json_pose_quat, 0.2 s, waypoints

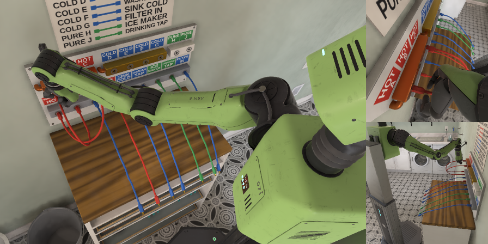R 653 -404 1144, 62 -5 -79, -75 -32 -57, 9, tips 18 30 107, 18 64 107, 7 44 70, -10 40 65. Base. Camera 329 215 1904, -11 -59 -80, -99 1 13
{"arm": {"position": [0.653, -0.404, 1.144], "rotation": [0.172, -0.764, 0.556, -0.278], "gripper": 0.009, "thumb": [0.018, 0.030, 0.107], "index": [0.018, 0.064, 0.107], "middle": [0.007, 0.044, 0.070], "ring": [-0.010, 0.040, 0.065]}, "base": [0.000, 0.000, 0.000]}

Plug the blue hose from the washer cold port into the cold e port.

{"arm": {"position": [0.652, -0.404, 1.144], "rotation": [0.168, -0.765, 0.555, -0.279], "gripper": 0.010, "thumb": [0.018, 0.029, 0.107], "index": [0.018, 0.064, 0.108], "middle": [0.007, 0.044, 0.074], "ring": [-0.010, 0.040, 0.066]}, "base": [0.000, 0.000, 0.001]}
